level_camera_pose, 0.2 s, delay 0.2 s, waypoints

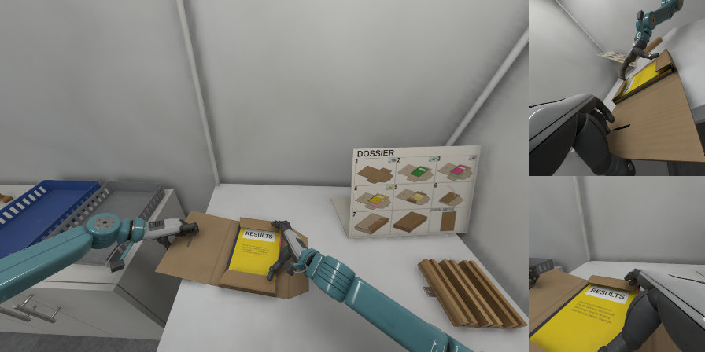R 16 540 302, -69 71 15, 13 -7 99, 96, tips 15 -36 106, 21 130 107, 4 130 108. L -251 553 339, 34 93 16, -83 38 -40, 30, tips 16 -16 107, 16 -78 108, 6 -43 74. Base. Camera 1421, 0 64 77, 100 0 0
R504635325431571515513493599096t500500500i500500500m500500500 L437638335534593516417538460030t500500500i500500500m500500500 B500500500

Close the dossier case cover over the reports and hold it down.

R504635325431571513513494599096t499500500i500500501m499499501 L447616333525596512413528458029i501500500
